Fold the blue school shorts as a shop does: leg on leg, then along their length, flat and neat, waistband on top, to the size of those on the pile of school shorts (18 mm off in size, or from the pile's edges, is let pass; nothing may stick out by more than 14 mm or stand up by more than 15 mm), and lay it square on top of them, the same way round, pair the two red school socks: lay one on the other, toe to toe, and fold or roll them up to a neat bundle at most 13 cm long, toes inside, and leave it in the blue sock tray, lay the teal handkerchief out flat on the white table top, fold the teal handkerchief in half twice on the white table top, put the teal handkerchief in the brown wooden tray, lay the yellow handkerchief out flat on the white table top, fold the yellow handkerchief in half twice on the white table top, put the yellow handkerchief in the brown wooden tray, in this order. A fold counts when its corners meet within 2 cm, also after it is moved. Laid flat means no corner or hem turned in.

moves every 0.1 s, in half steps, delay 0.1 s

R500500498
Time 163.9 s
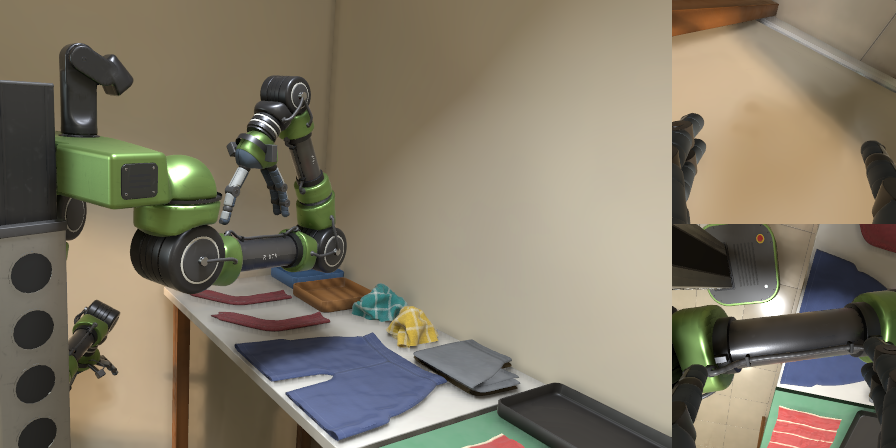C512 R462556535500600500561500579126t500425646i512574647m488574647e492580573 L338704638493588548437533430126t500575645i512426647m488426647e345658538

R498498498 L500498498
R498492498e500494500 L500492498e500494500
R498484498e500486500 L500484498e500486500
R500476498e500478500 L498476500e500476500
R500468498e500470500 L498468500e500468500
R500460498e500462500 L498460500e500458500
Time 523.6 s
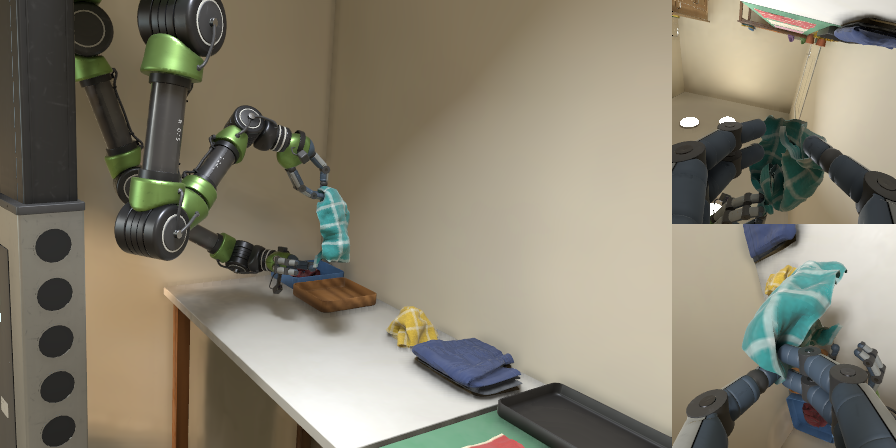C512 R491554603552582523425557468000t500492646i512504648m488504647e419563517 L483605619554485417584512552031t500525646i512477646m488476646e375561626

R516470510 L512478514480492499500
R516472510 L509476505480490499500
R516472510 L508474499479490497500
R514474510 L507472491479490497500
R511478506 L508474489479490497500
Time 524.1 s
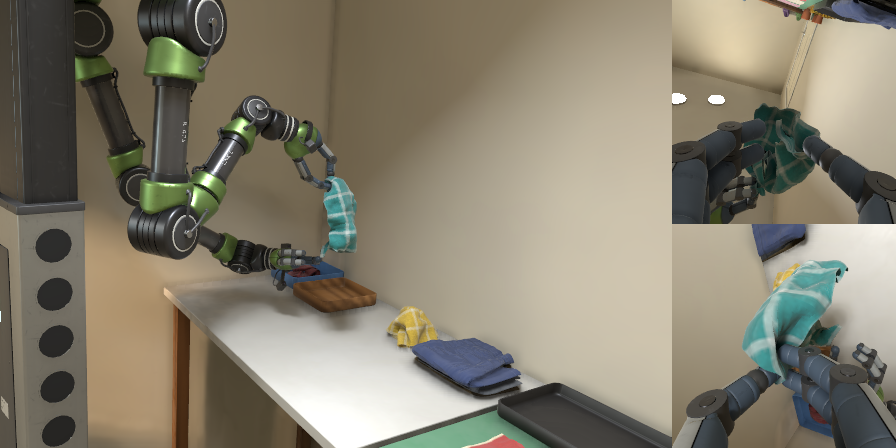C512 R494548606552582523425557468000t500492646i512504648m488504647e422565525 L486600622559473423581520555031t500525646i512477646m488476646e376560625

R507482505 L506478487482492499500
R505488503 L506484487486492500500
L502490490
R500496500
hold
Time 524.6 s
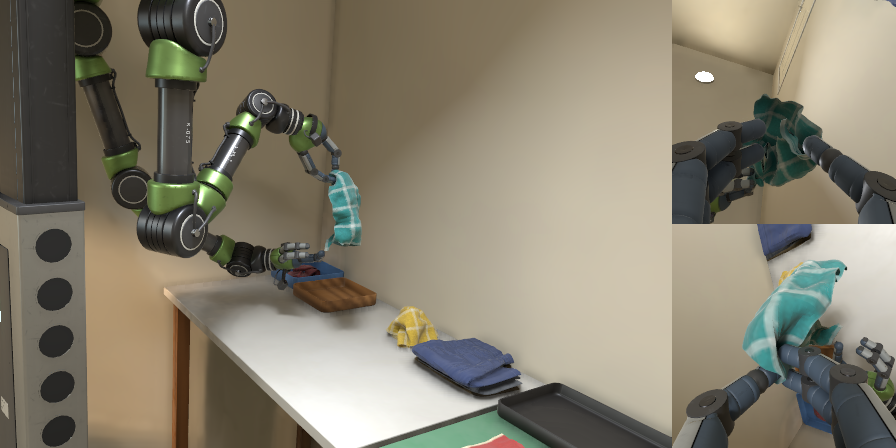C512 R497545607552582523425557468000t500492646i512504648m488504647e424565530 L488595620563464431578526557031t500525646i512477646m488476646e373561623

hold
hold
hold
hold
hold
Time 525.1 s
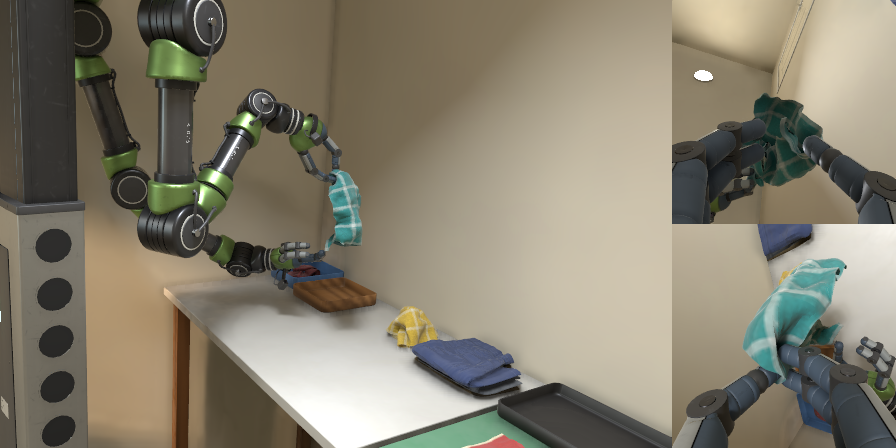C512 R497545607552582523425557468000t500492646i512504648m488504647e424565530 L488595620563464431578526557031t500525646i512477646m488476646e373562622

hold
hold
hold
hold
hold
hold
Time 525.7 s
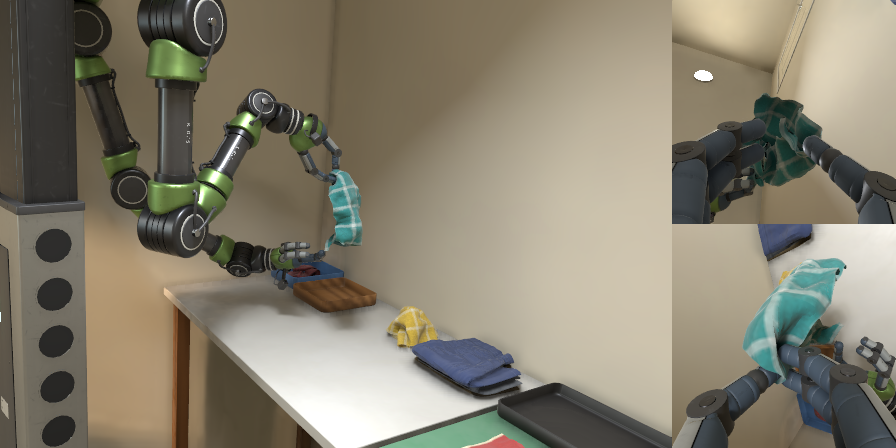C512 R497545607552582523425557468000t500492646i512504648m488504647e424565530 L488595620563464431578526557031t500525646i512477646m488476646e373562622

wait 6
L501496496
L507494491
L514492484
L519490479
L520490475
L522490472
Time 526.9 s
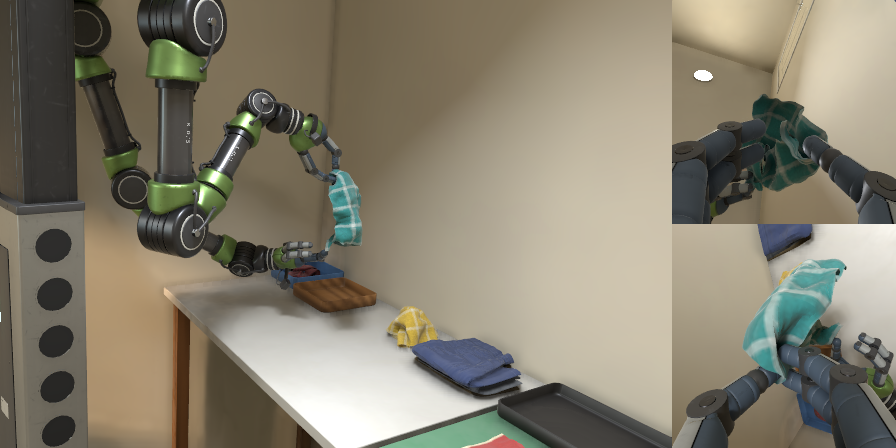C512 R497545607552582523425557468000t500492646i512504648m488504647e424565530 L490594618563464431578526557031t500525646i512477646m488476646e374561622

L522490474
L520490475
L517490479
L514492484
L509494491
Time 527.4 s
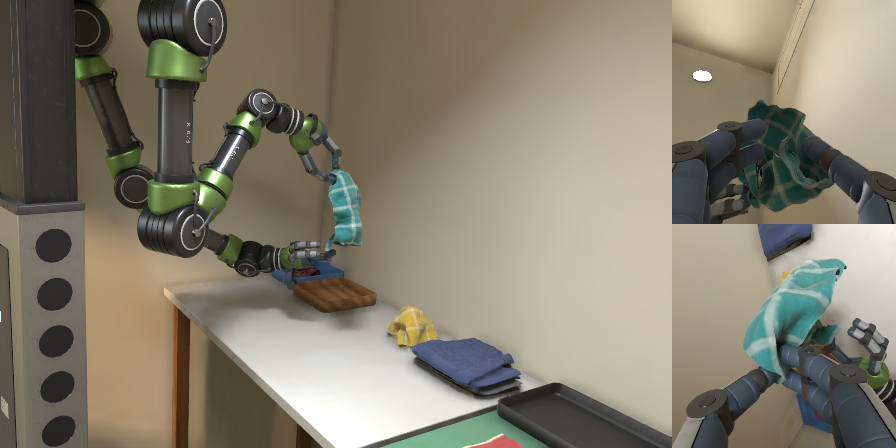C512 R497545607552582523425557468000t500492646i512504648m488504647e424565530 L495592613563464431578526557031t500525646i512477646m488476646e377561621

hold
hold
hold
L496494499t500496500i500504500m500504500
L496490499t500495500m500505500
L498486498t500495500i500505500
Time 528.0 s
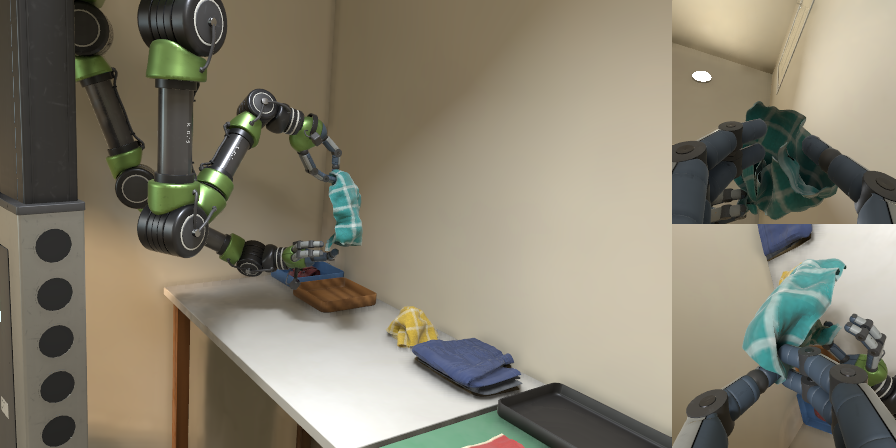C512 R497545607552582523425557468000t500492646i512504648m488504647e424565530 L496591611563464431578526557028t500523646i512478646m488478646e378560621

L498486500t500495500i500505500m500505500
L498486500t500495500i500505500m500505500
L498488500t500495500i500505500m500505500
L498490498t500495500i500505500m500505500
Lt500495500i500505500m500505500
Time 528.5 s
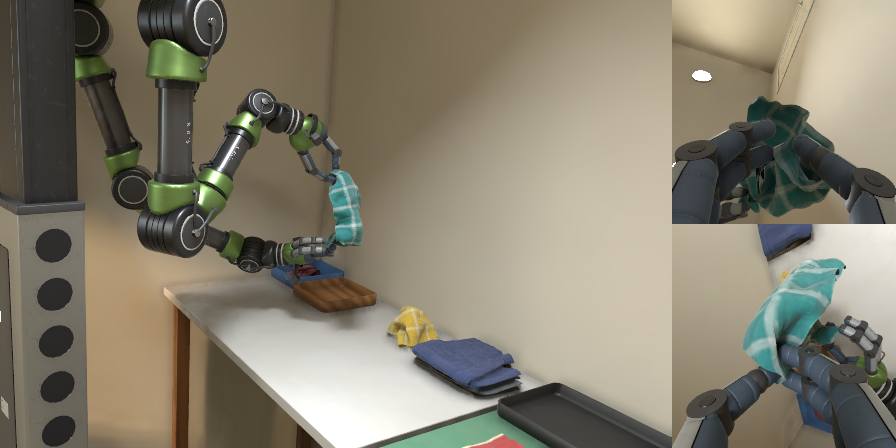C512 R497545607552582523425557468000t500492646i512504648m488504647e424565530 L496589612563464431578526557013t500515646i512485646m488485647e376561620

Lt500495500i500505500m500505500
Lt500495500i500505500m500505500
Lt500495500i500505500m500505500
Lt500495500i500505500m500505500
Lt500495500i500505500m500505500
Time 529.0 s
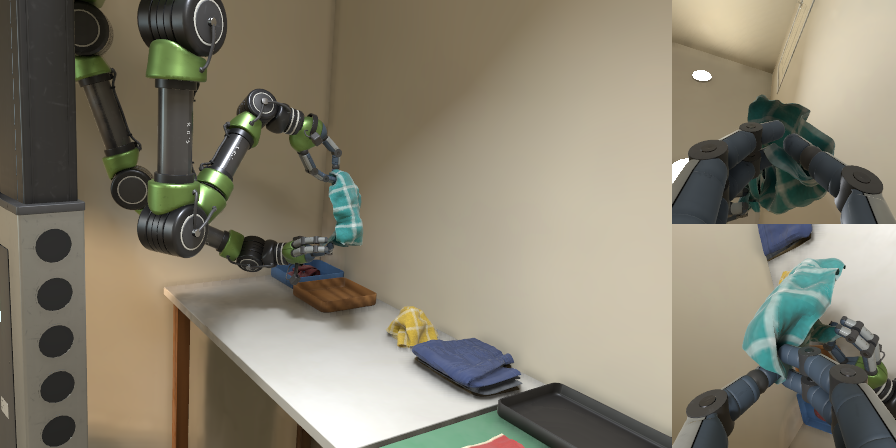C512 R497545607552582523425557468000t500492646i512504648m488504647e424565530 L496589611563464431578526557000t500508646i512493647m488492647e375561620

Lt500494500i500505500m500505500
Li500505500m500506500
Lt500492496i500505497m500507497
Lt500482490i500514493m500516492
Lt500473483i500520489m500523488
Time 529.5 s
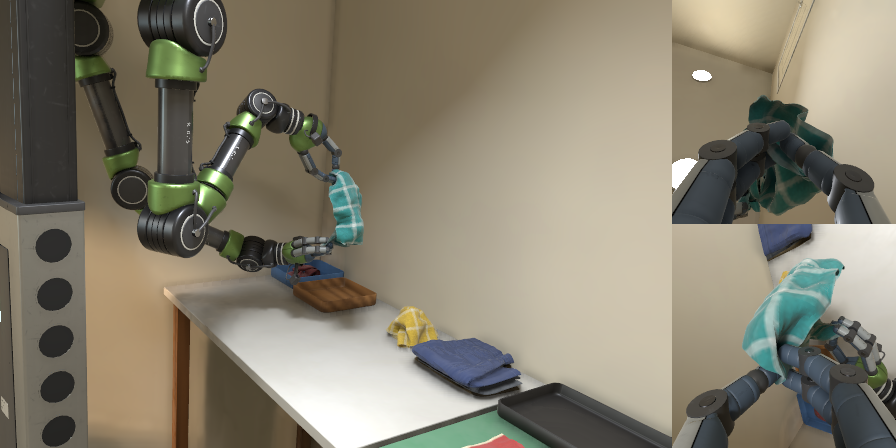C512 R497545607552582523425557468000t500492646i512504648m488504647e424565530 L496589611563464431578526557000t500505647i512497647m488494648e375561620

Lt500472482i500521489m500524487
hold
hold
R497500496 L494498503504504497500
R499500494500500502500 L493500505510508497500
R502504490503500504500 L487502510516514496500
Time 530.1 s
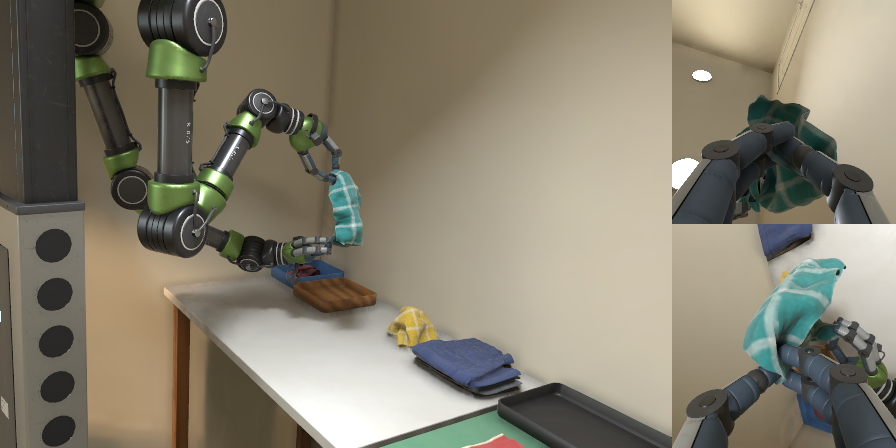C512 R497545607552582523425557468000t500492646i512504648m488504647e424565530 L496589611563464431578526557000t500502645i512500646m488495648e375561620

R506506487 L484502513522520497500
R506508485503500504500 L482500517524522496500
R506508483503500504500 L482500517526524496500
R504510483503500506500 L480500517526524496500
R503512481 L480498517526524496500
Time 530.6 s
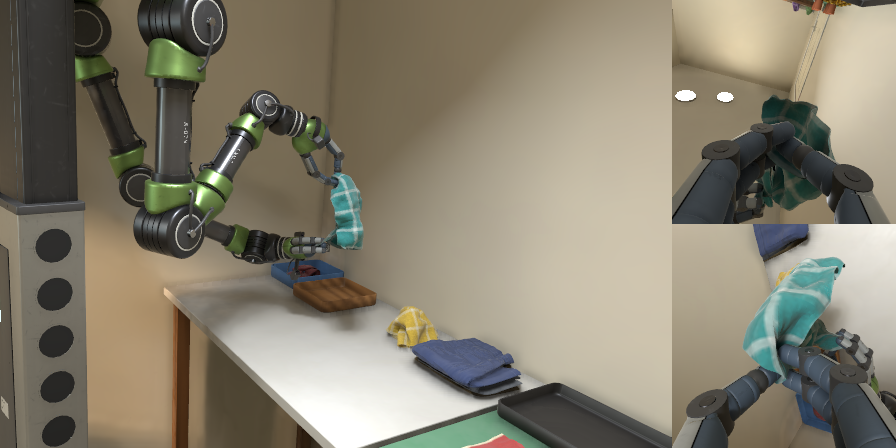C512 R498546604550583525423556469000t500492646i512504648m488504647e423565528 L493589614552473419586515549000t500502645i512500646m488495648e378560624

R506514483503500504500 L478498517526524496500
R505514481503500504500 L478498517526524496500
R506514483503500506500 L480496517526524496500
R504514483 L480496515526522498500
R504516483501500504500 L482494515526522500500
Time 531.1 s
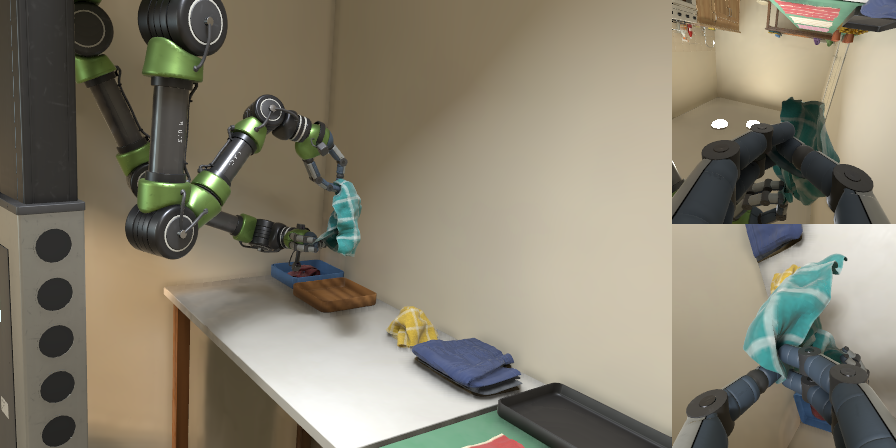C512 R500549601547584526421554470000t500492646i512504648m488504647e420564525 L489590618536489407593505535000t500502645i512500646m488495648e382558629

R501516482503502504500 L482492515527522502500
R501516482503502506500 L482490515527522502500
R499516482503502506500 L482490517527522502500
R501518482503502506500 L482488517526522500500
R501520482503502504500 L482488515526522500500
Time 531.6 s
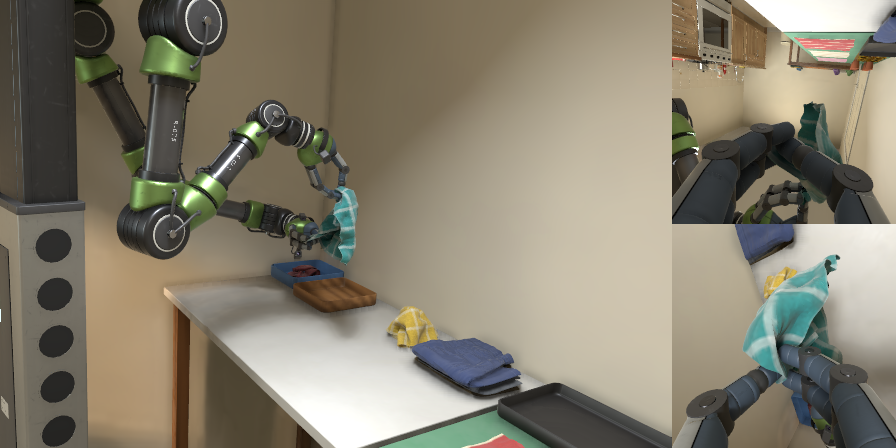C512 R500553597544586527419551471000t500492646i512504648m488504647e417564522 L485589621520508402598500520000t500502645i512500646m488495648e385556633

R501522482503502504500 L482486515527522502500t500475484
R499522482503502504500 L482484515527522502500
R499522482503504504500 L482484513527522502500
R499522482503504504500 L481486511529522502500
R500524484503502504500 L485486508528522500500
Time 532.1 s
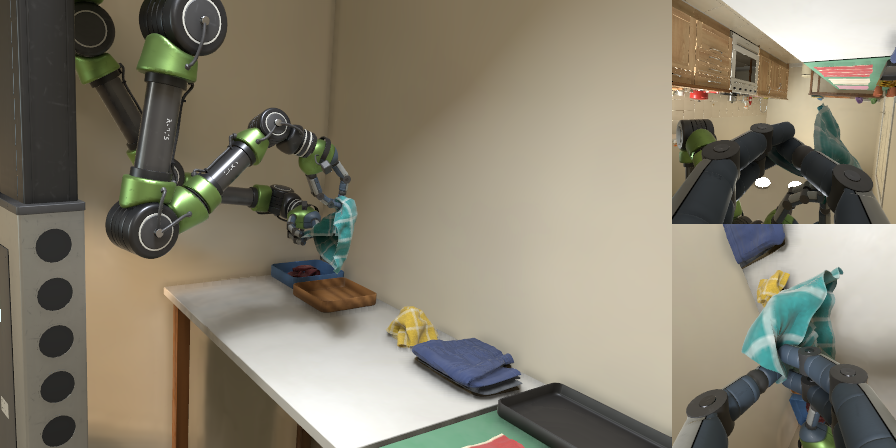C512 R501558594542586528417549474000t500492646i512504648m488504647e412563519 L481587624504527404600499504000t500502645i512500646m488495648e388554635

R500524484503502506500 L487484508528522500500
R498524484503502506500 L487484506528520498500
R498526484503504506500 L484482504530516495500
R498526486503504506500 L484482504532514495500
R498528486503502508500 L484482502531514493500
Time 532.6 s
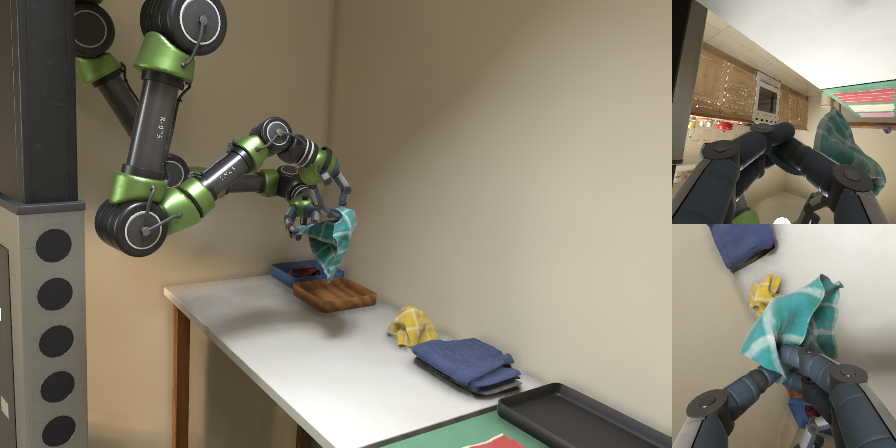C512 R501563590539587529414546476000t500492646i512504648m488504647e408562517 L478584626491547412599499489000t500501645i512500646m488495648e390553636

R498528484503502508500 L484482502531514493500
R498530484503502508500 L486480502529514494500
R498530486503504506500 L486478502530514495500
R498530488503504506500 L488478500530514495500
R498532488501504506500 L488478500531514493500
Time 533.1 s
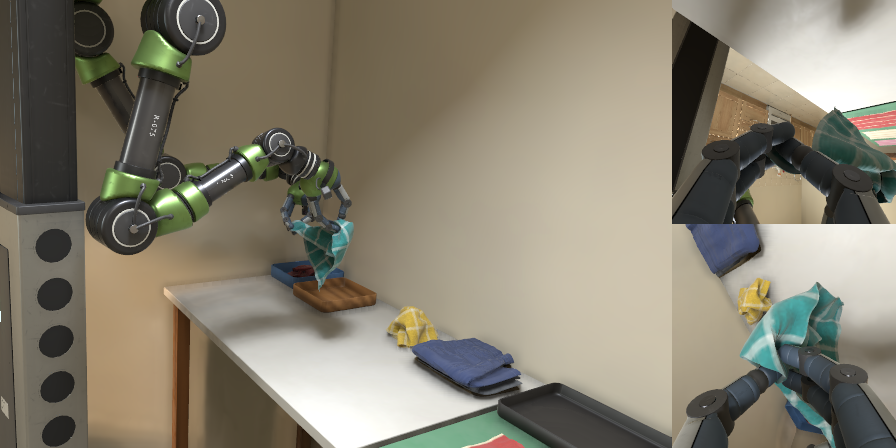C512 R501570587535589531412542479000t500492646i512504648m488504647e404561516 L475581628485566427598498479000t500501645i512500646m488495648e390554633

R498532488503502508500 L488478498529514494500
R497528490503502506500 L490480500525512494500
R497520490 L491484497520510497500
R497512494500502502500 L494490499512506498500
hold
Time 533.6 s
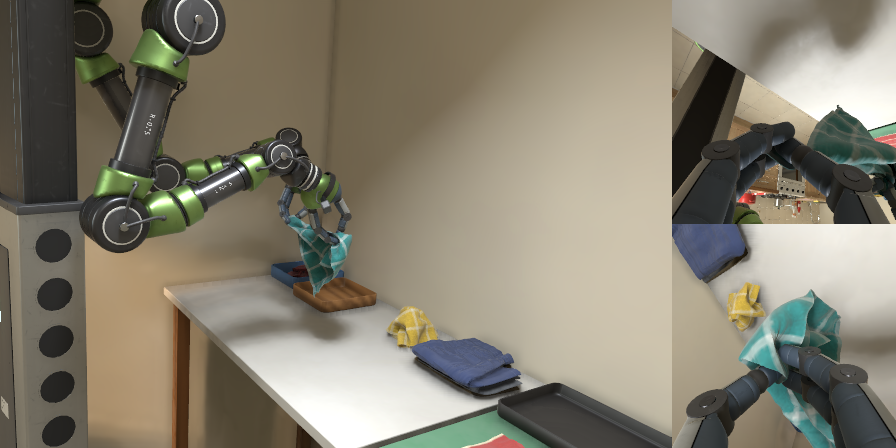C512 R501576585531590532409538482000t500492646i512504648m488504647e401560516 L473577628482580443595499469000t500501645i512500646m488495648e390554631

hold
hold
hold
hold
hold
hold
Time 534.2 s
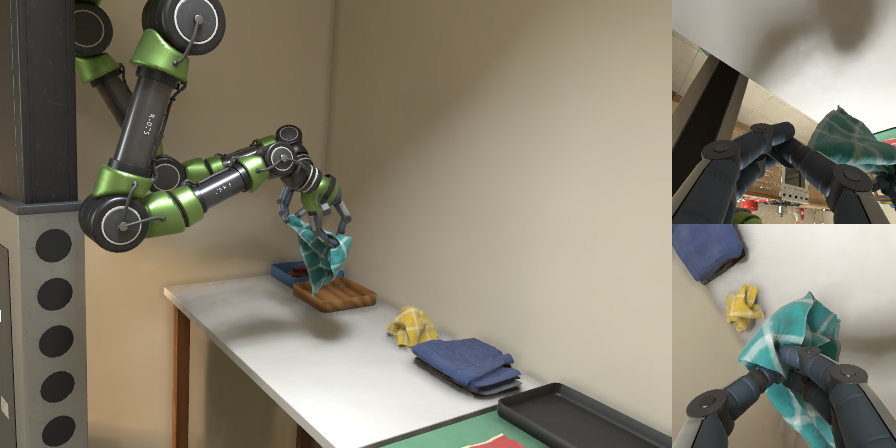C512 R501577585531590531409537482000t500492646i512504648m488504647e401560516 L473577628482582445595500468000t500501645i512500646m488495648e390554631

hold
R498498500
R497498507500498500500 L497500505 B499499498
R496498515 L494498513500498500500 B498499495
R498498525500496500500 L491498522502496500500 B496498491
R497498535500494500500 L486498530502494500500 B495497487
R497498547500492500500 L484498539502492500500 B494496484
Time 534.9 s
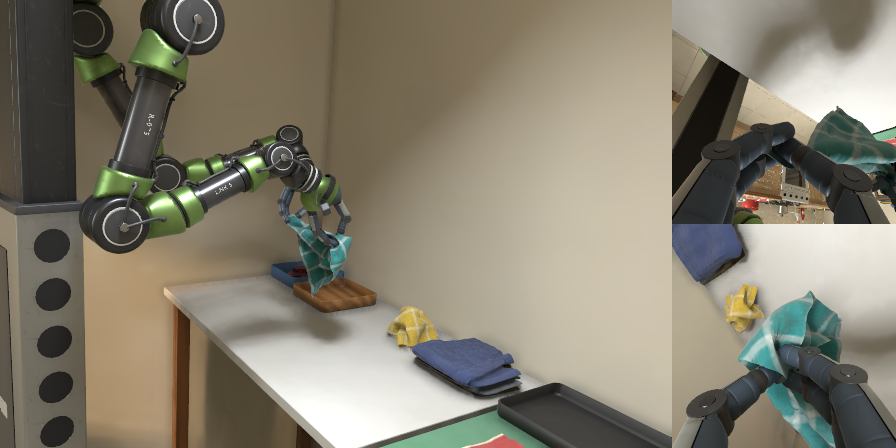C512 R501577585531590531409537482000t500492646i512504648m488504647e402560514 L473577628481582445595500468000t500501645i512500646m488495648e390554630

R494500555500490500500 L481498547500492500500 B493497481
R495500563500490500500 L480498554500490500500 B491496479
R494498568500490500500 L476500558500490500500 B491496478
R494496570500490500500 L475500560500490500500 B491496478
R494498568500490500500 L476498558500490500500 B491496477
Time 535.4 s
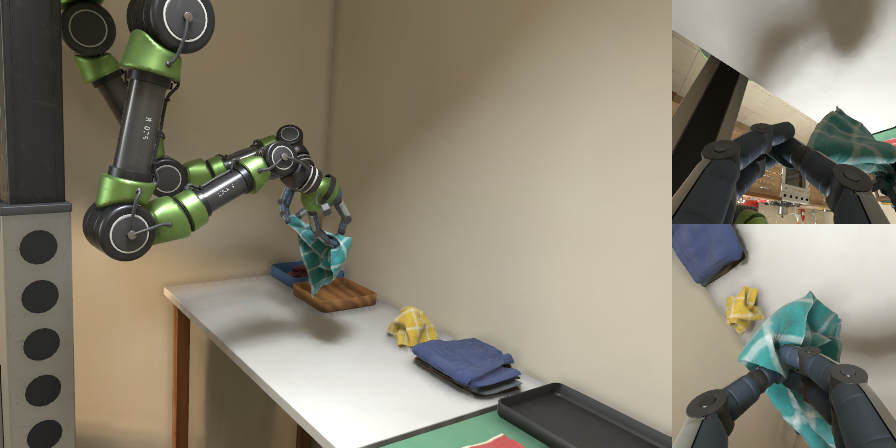C512 R501577584531590531409537482000t500492646i512504648m488504647e406562511 L473577627481582446595500468000t500501645i512500646m488495648e391554628

R494498568500488500500 L479498560500490500500 B491495478
R495498563502490500500 L480498554500490500500 B492496480
R497498557502490500500 L483500549500490500500 B493497482
R495500549500492500500 L484500541500492500500 B494497484
R496498541500494498500 L485498537 B495497487
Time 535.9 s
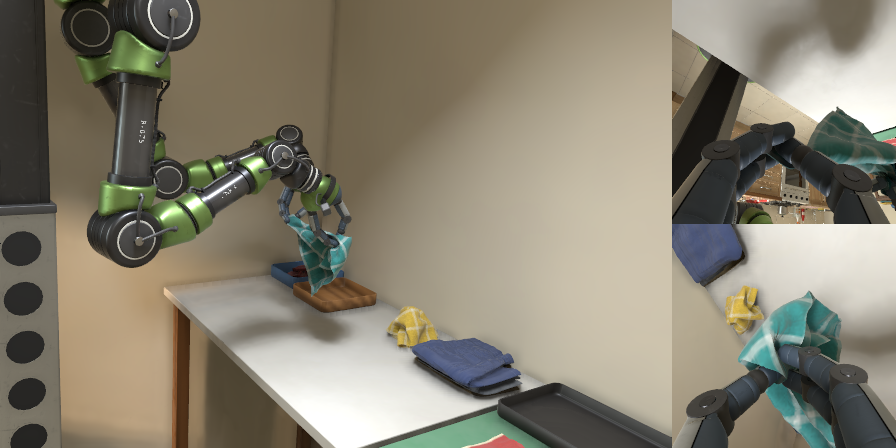C512 R501577584531590531409537482000t500492646i512504648m488504647e409564508 L473577627481582445595500468000t500501645i512500646m488495648e392555626

R496500529500496500500 L490498526502496500500 B496498491
R498498516 L494498515
R497498507500498500500
R498498502
hold
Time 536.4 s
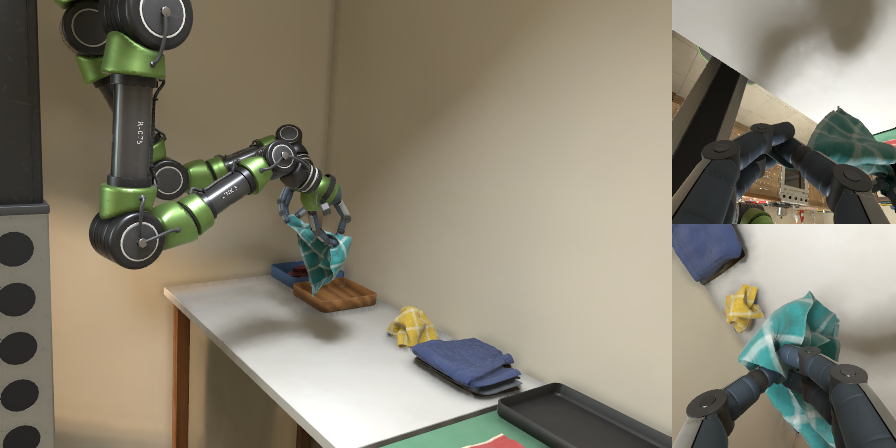C512 R501577585530590531409537482000t500492646i512504648m488504647e410565508 L473577628482582446595500468000t500501645i512500646m488495648e393555625

hold
hold
hold
hold
Rt500510495i500492496m500495497
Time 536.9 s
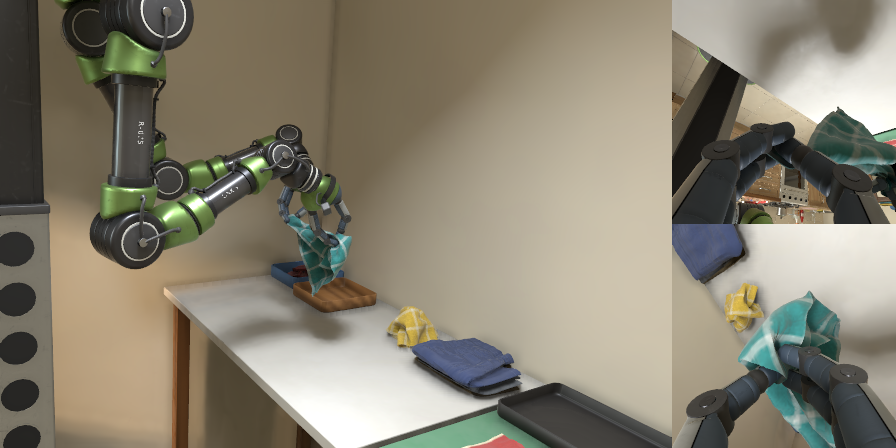C512 R501577585530590531409537481000t500492646i512504648m488504647e410565508 L473577628482582446595500468000t500501645i512500646m488495648e393555625

Rt500484501i500519501m500521502
Rt500460501i500542500m500540502
Rt500454500i500546499m500545500
hold
Ri500517497m500518497
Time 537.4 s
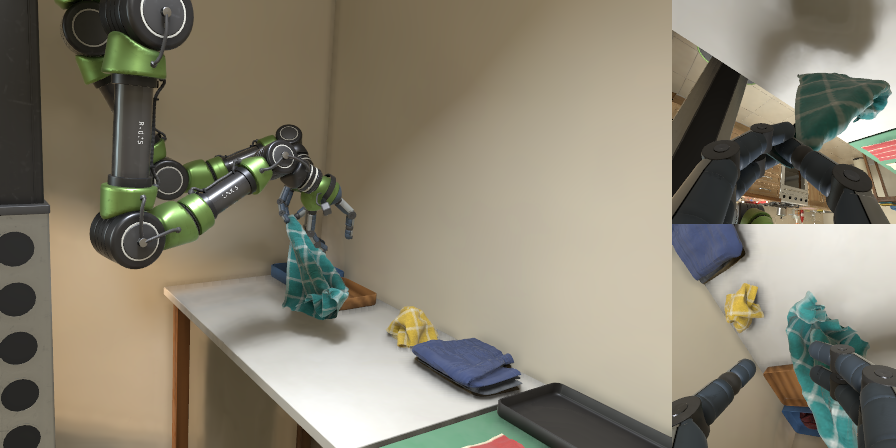C512 R501577585531590531409537481061t500459648i512537649m488537649e410565508 L473577628482582446595500468000t500501645i512500646m488495648e393555625

hold
hold
Rm500501500
hold
hold
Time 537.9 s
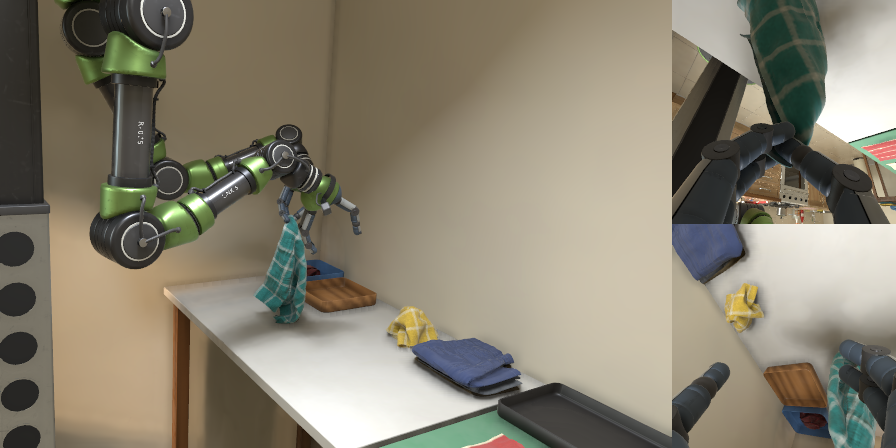C512 R501577585531590531409537481092t500445646i512554646m488554647e410565508 L473577628482582446595500468000t500501645i512500646m488495648e393555625

hold
hold
hold
hold
hold
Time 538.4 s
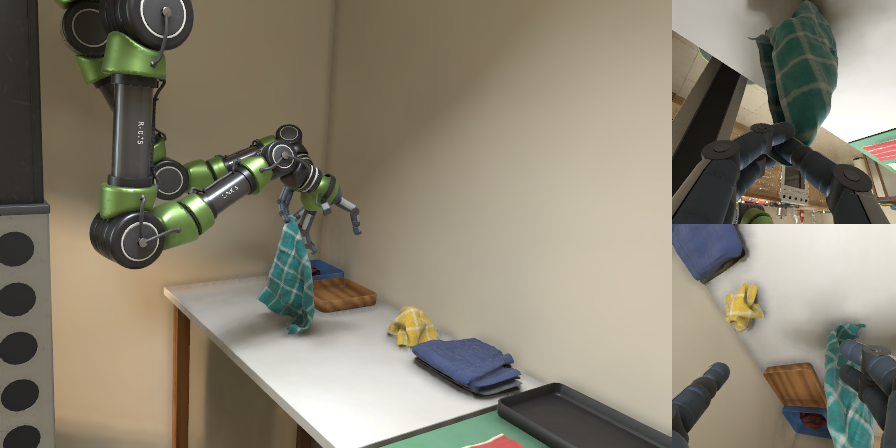C512 R501577585531590531409537481093t500445646i512554646m488554647e410565508 L473577628482582446595500468000t500501645i512500646m488495648e393555625

R497492496500500502500 L498496498502500500500
R499484492502500502500 L498492498504500497500
R500474484505500505500 L496486499508500497500
R498470476505500507500 L494478499512502496500
R493470469508500511500 L490470498516502496500
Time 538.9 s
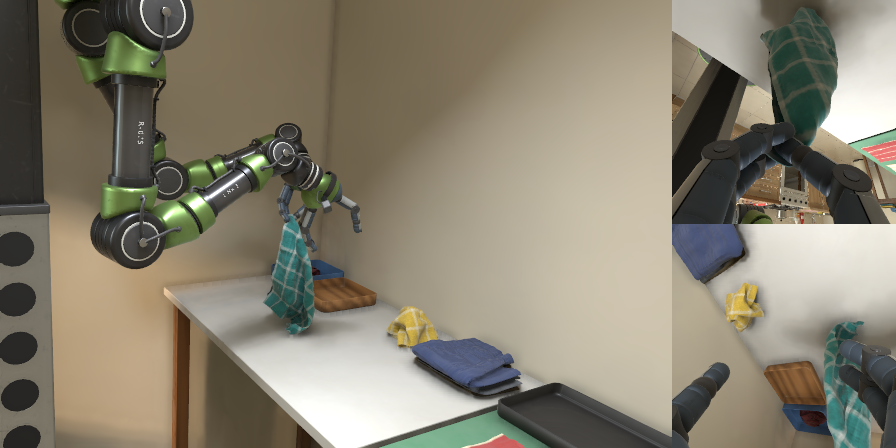C512 R501575584529590532409536482093t500445646i512554646m488554647e410565508 L473576628483583447595500468000t500501645i512500646m488495648e392555625

R489476467508500513500 L489464496517502493500
R488486472508500515500 L487466496519500491500
R487494480508500515500 L489470496518500487500
R490500487508500513500 L490478498520500483500
R491504491506500513500 L491482497519500481500
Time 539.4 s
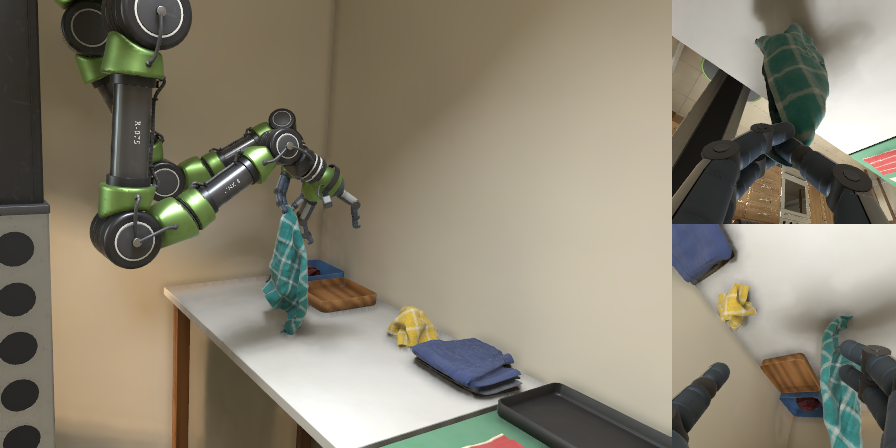C512 R499571579521590538406529484093t500445646i512554646m488554647e409565509 L471570628487590459595499468000t500501645i512500646m488495648e391556623

R493506493506498513500 L491484497519498479500
R491508493508498513500 L491486495519498479500
R491512493508498513500 L491484495519498479500
R491514493508500513500 L489484496519498479500
R491518493508498513500 L489484496519498479500
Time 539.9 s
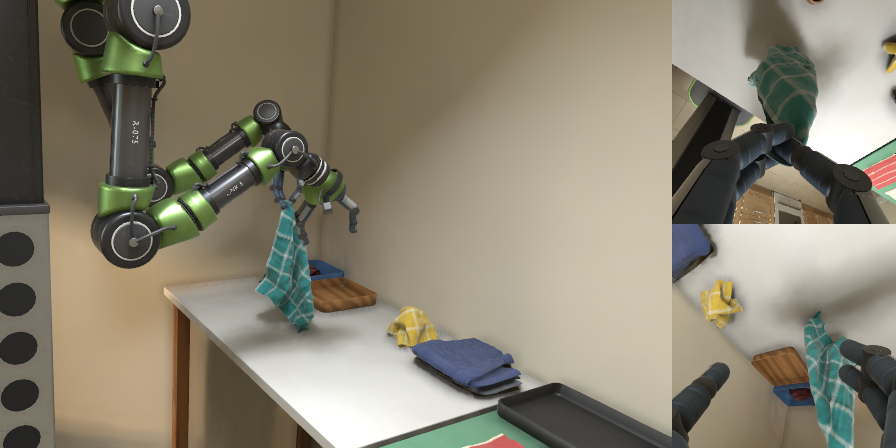C512 R497573577511590543403520484093t500445646i512554646m488554647e408565509 L470566628502596472594489468000t500501644i512500646m488495648e385559619

R491520493508498513500 L489486496519500479500
R491522491508498513500 L491486495519500479500
R491522493508498513500 L491484495519498479500
R491524491506500515500 L489484496519498479500
R489526494506498513500 L489484496519498479500
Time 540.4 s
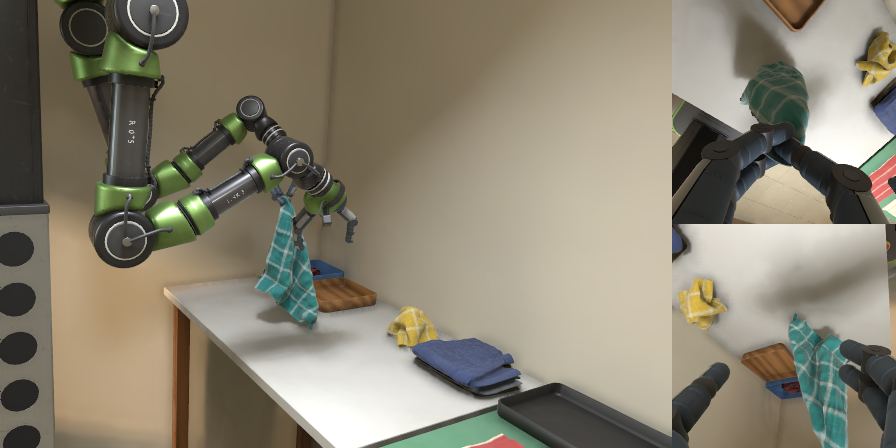C512 R495577576502588548402511484093t500445646i512554646m488554647e407564509 L469563627517598486592479466000t500500644i512500646m488495648e377562615

R489528492506498513500 L489484496519498479500
R489528492508498513500 L489484496519498481500
R491524493508500511500 L489486496516498483500
R493520495505500509500 L493488495512500486500
R495512497 L495494497507500491500
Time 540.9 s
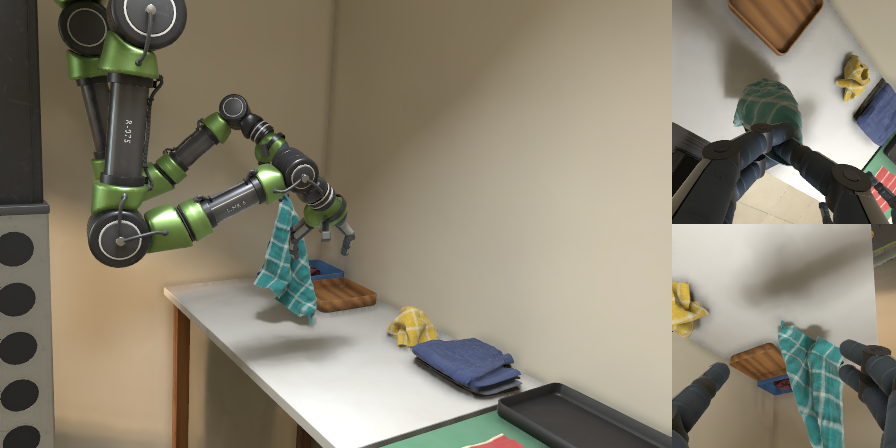C512 R493583575493585553401502483093t500445646i512554646m488554647e405564509 L467560627531595500589471464000t500500644i512500646m488495648e369564611

hold
hold
hold
hold
hold
